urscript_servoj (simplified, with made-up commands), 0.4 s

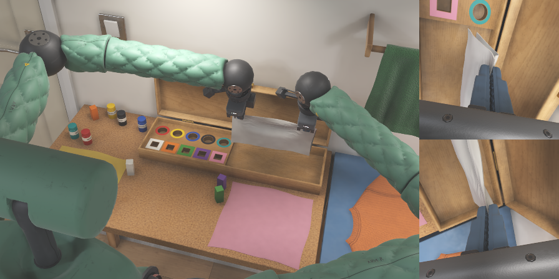R joints 95 61 -87 111 -103 81 -40, 803 -352 986, 39 0 -92, 92 0 39, 2. L joints 106 13 -100 95 81 -80 -6, 804 -153 986, 40 1 -92, 92 0 40, 2. Torso joints 549. Base. Camera -289 -382 1882, 71 21 -67, 29 -96 0
right: servoj([1.6592, 1.0730, -1.5115, 1.9302, -1.8005, 1.4175, -0.6971])
right: rq_move(250)
left: servoj([1.8466, 0.2330, -1.7401, 1.6648, 1.4108, -1.3899, -0.1126])
left: rq_move(250)
set_torso([0.549])
set_base([0.000, 0.000, 0.0000])

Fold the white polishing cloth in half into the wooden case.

right: servoj([1.6090, 1.0592, -1.5246, 1.8592, -1.8648, 1.3391, -0.7404])
right: rq_move(255)
left: servoj([1.8013, 0.1860, -1.7670, 1.5753, 1.3463, -1.3453, -0.1350])
left: rq_move(255)
set_base([0.000, 0.000, -0.0001])
